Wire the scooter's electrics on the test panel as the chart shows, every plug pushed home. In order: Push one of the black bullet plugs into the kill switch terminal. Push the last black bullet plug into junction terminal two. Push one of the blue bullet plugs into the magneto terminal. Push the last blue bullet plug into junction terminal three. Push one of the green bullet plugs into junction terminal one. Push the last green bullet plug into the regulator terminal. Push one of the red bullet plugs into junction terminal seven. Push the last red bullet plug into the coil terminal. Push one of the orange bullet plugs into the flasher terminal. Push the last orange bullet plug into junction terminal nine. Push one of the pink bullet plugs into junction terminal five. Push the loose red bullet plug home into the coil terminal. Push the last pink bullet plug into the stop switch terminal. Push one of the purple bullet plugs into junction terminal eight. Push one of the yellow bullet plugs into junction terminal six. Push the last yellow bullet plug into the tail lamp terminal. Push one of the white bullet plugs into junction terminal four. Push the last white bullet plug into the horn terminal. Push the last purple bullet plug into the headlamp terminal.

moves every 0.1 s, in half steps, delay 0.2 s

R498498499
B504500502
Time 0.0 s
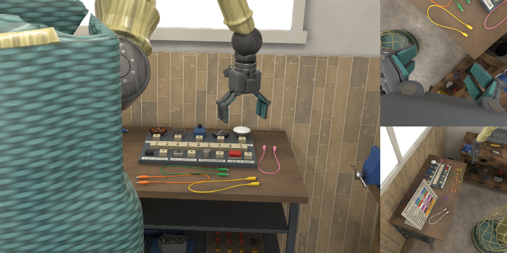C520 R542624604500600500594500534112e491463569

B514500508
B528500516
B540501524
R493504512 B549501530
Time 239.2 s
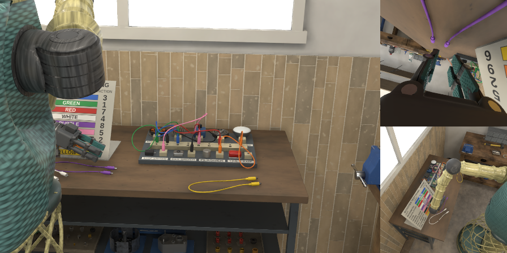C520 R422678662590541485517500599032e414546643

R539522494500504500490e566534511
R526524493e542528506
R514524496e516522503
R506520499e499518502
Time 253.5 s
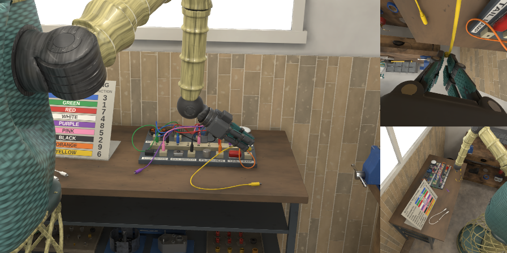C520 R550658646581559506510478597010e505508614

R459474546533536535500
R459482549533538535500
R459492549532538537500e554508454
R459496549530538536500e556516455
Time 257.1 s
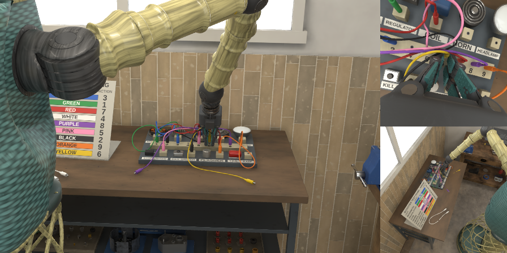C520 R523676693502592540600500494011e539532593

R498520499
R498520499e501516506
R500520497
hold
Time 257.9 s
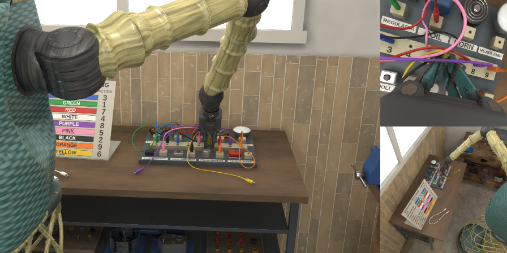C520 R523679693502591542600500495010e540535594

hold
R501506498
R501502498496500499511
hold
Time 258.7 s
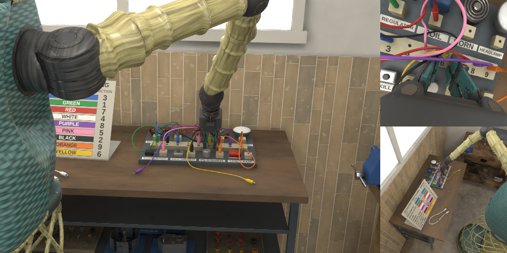C520 R523679693502592540600500495021e539534594

hold
R494480482
R491458461498500499500
R491436443491492489500
R492428431481482479510e490422471
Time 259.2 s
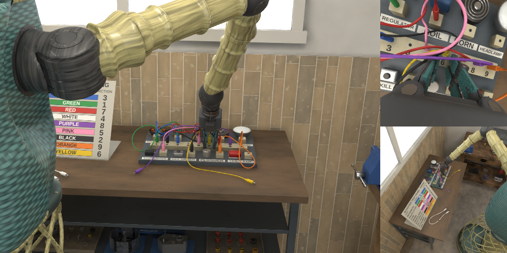C520 R523678691502592540600500495022e540533593

R502434432472476471500e479424485
R514446433464470468500e466428500
R523456436460468467500e461438509
R528462435460470467500e460448513
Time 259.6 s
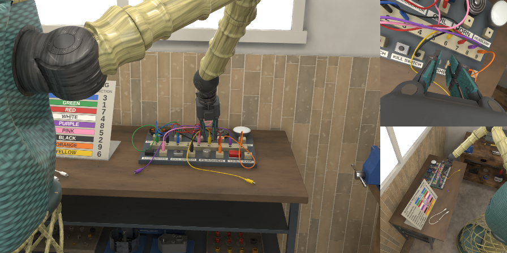C520 R522664678511595529599486506022e539518586

R537468434459470468500e462458518
R544476435456470468500e462468523
R551486439455470470500
R556496443455470473500
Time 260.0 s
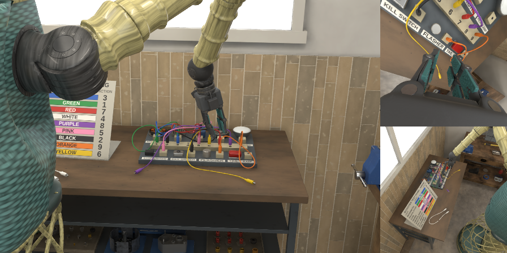C520 R529655663530595507589470535032e531506588

R559508445454472474500
R561520446451472475500e462522557
R554538451450474476500e461544569
R547556459450476476500e455566582
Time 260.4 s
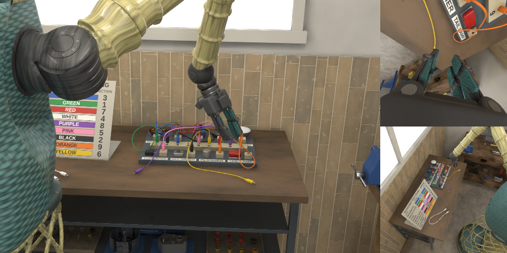C520 R541654650549586485571470563032e524503595

R533574470448476478500e446592596
R520582483450478479500e442608597
R506574492465486486500e454596574
R500556497481492492500e471570544
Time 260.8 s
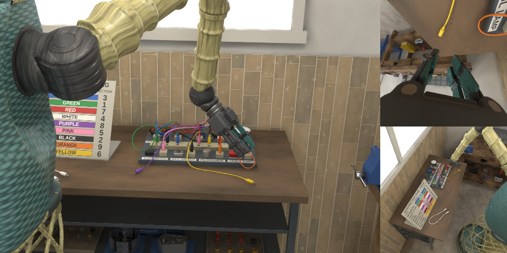C520 R551666641566568467554488583032e515517611

R497528497493496496500
R497508497
hold
hold
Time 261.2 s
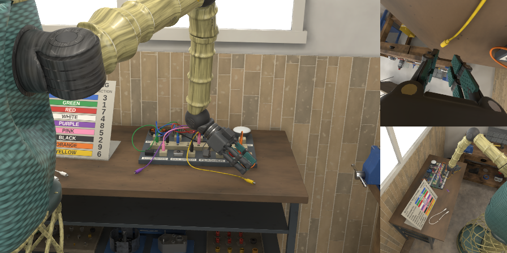C520 R552678640573556461547500588032e508532622

R503508497500516500500
R506516492500532500500
R508520491500536500500
R506520492500534500490e524538494
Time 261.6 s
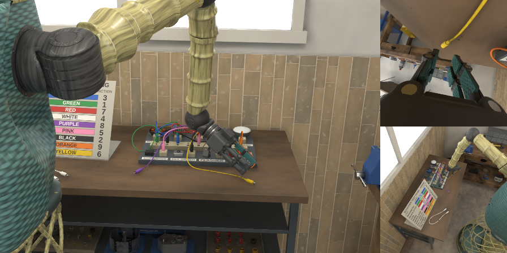C520 R552678640571556457551500586032e509534622

R505520494500522500500e519536495
R506522492e513528497
R502518494
R500512497
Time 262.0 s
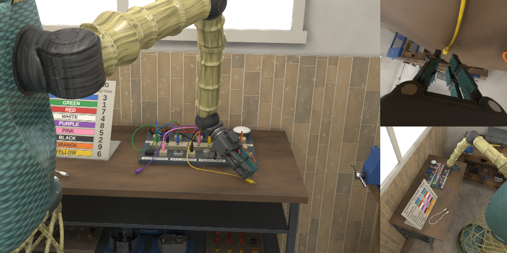C520 R554683638559556442570500572022e513542621

hold
hold
R499502502500500500478
hold
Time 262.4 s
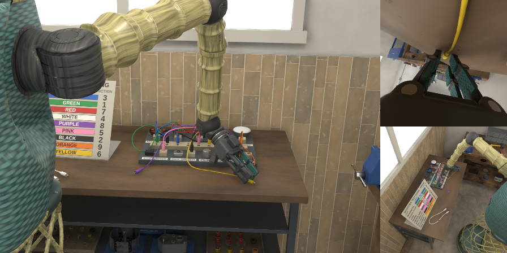C520 R554686637559556442570500571022e514544621

hold
hold
hold
hold
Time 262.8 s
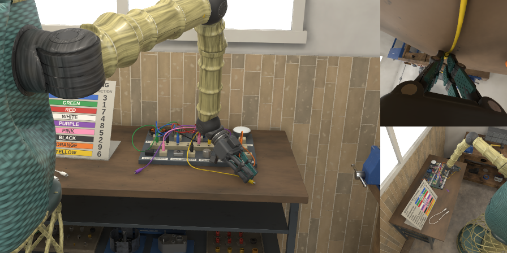C520 R554686638559556442570500571010e514544621

R498476499
R498448499503500500500
R499430504517498498500e510420472
R498426506532498496500e515404460
R498434509545500493500e517402452
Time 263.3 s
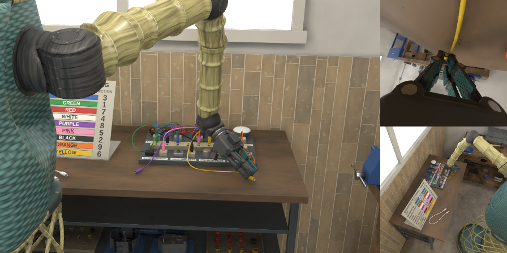C520 R554681638559556443570499572010e514539620

R500450513552500497500
R502462520554500501500
R501464527554502504500e526432441
R501470533555502507500e537448434
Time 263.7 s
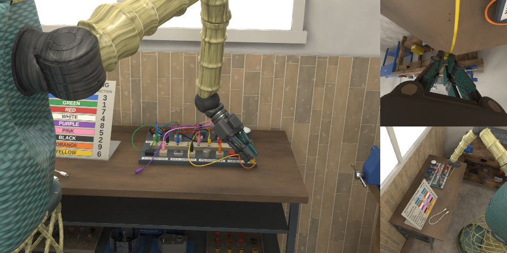C520 R554667640562569463569474568010e517519610

R503476537555502512500e548462428
R504484539553502518500e558478421
R505490544553502521500e573496410
R507496545549502525500e585518402
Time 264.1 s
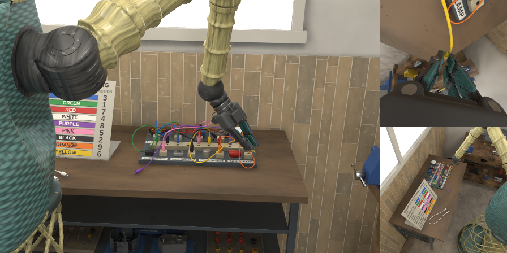C520 R555661647558581494572453551010e524507597

R508498546547502529500
R507500545543500533500
R508504540537500534500
R508508540531500534500
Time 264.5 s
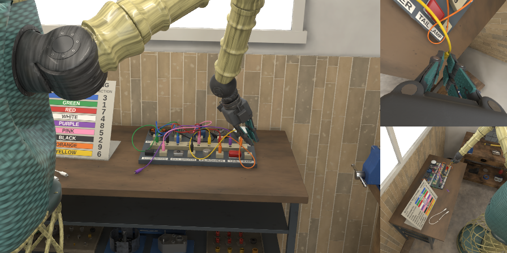C520 R556660656543587524582451532010e541509577

R508512538524500533500
R507516532520500532500
R505518528516500531500
R505520519511498527500
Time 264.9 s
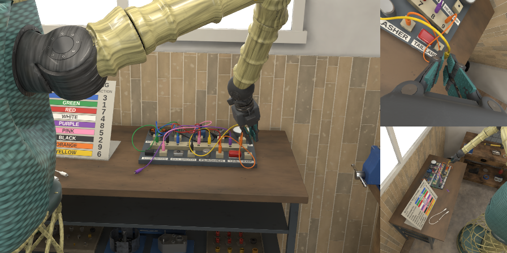C520 R557662665520588544592468521010e552519563

R504520517508498522500
R504520514506500521500e429470607
R501520511505500519500e439492592
R500524503503498518500
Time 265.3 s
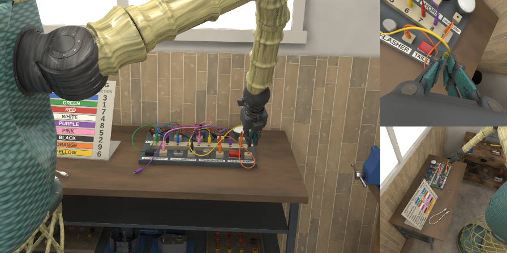C520 R559666669502585552597486520010e546517574

R503530500501498514500
R504528498501500508500
R503516500
hold
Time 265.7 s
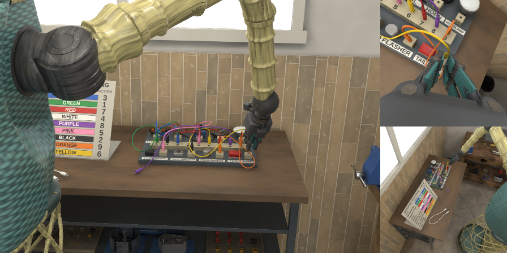C520 R559672671490584554598499521010e536518590

hold
hold
hold
R498500499
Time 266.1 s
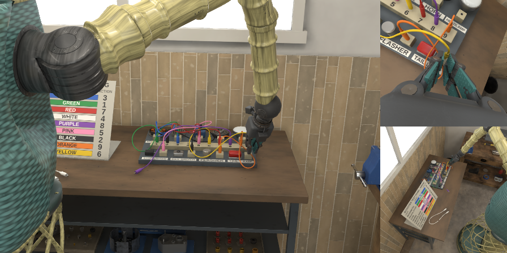C520 R559674671489583554598500520010e537520590

R498498499
hold
hold
hold
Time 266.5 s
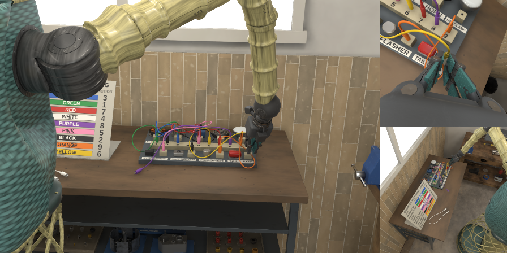C520 R559674671489583554598500520010e537520590

hold
R502504504
R502508507
R501510506
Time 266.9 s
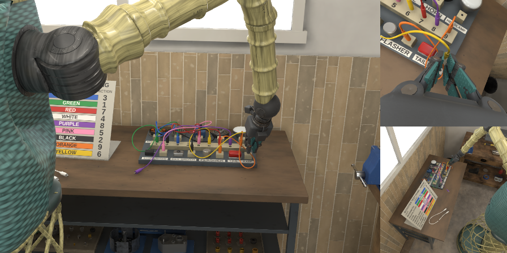C520 R559674671489583554598500520010e537520590

R500510500
R497504495
R494500492
R494504495
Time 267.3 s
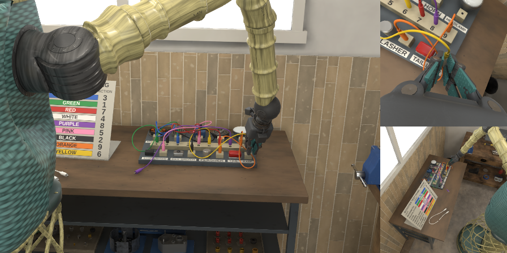C520 R559676672489583554598500520010e537522591

R496510499
R497508500
hold
R497504500
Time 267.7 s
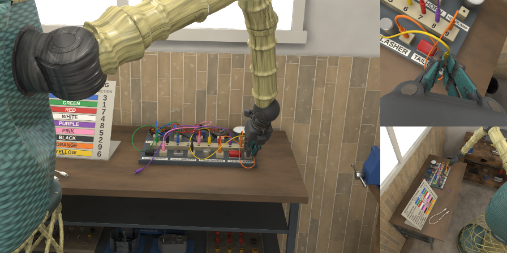C520 R559677671489583554598500520010e538523590

hold
hold
R497508500
R497512500
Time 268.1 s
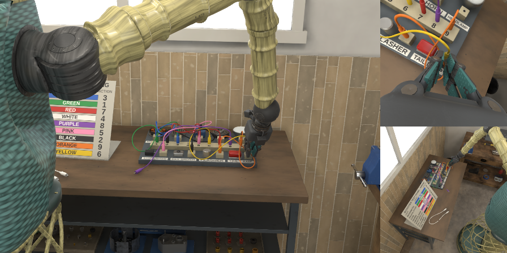C520 R559677671489583555598500520010e539523589

R498514499
R498516499e503512503
R498518499
R498518499
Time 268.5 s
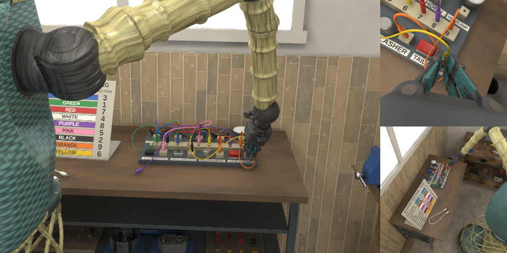C520 R559678671489583555598500520010e540524589

hold
hold
R497506500
R498500499497500500511
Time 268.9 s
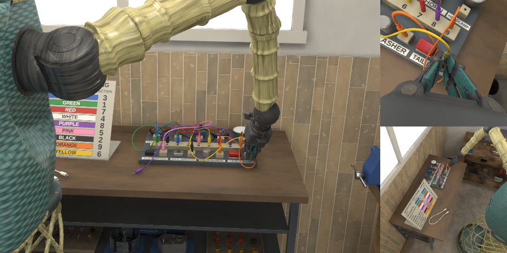C520 R559679671489582555598500520010e541525588

hold
hold
R497498500
hold
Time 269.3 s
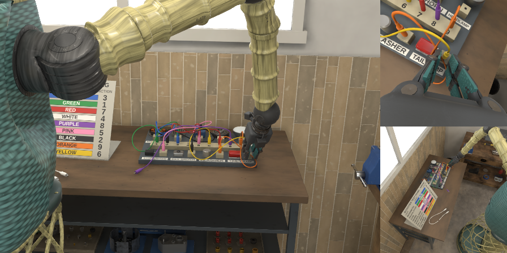C520 R559679671489583555598500520021e540525589

hold
hold
hold
R500476487
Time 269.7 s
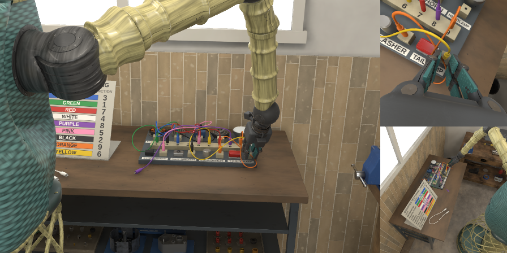C520 R559679671489583554598500520021e539525589

R500452472501498498500
R492426457501494498500e504430449
R475412445503492497510e503418434
R443420450503490497500e509426424
